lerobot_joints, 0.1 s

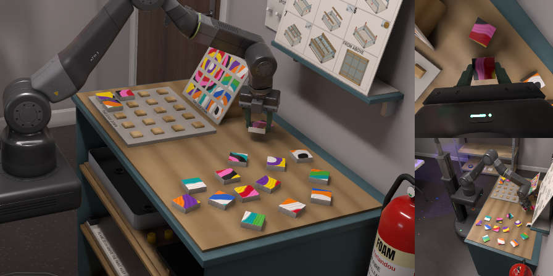R joints 10 51 59 14 61 -65, 703 -128 61, 19 18 -96, 75 -66 3, 49. Torso joints 405. Base. Camera -300 -1622 905, 44 78 -45, 89 -45 7
{"j1.pos": 9.8, "j2.pos": 51.0, "j3.pos": 59.4, "j4.pos": 14.1, "j5.pos": 60.8, "j6.pos": -64.5, "grip.pos": 45, "t1.pos": 404.9, "forward.pos": 0.0, "left.pos": 0.0, "turn_left.pos": 0.0}

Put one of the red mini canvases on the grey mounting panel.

{"j1.pos": 7.1, "j2.pos": 48.9, "j3.pos": 62.6, "j4.pos": 12.0, "j5.pos": 65.2, "j6.pos": -77.5, "grip.pos": 36, "t1.pos": 404.9, "forward.pos": 0.0, "left.pos": 0.0, "turn_left.pos": 0.0}
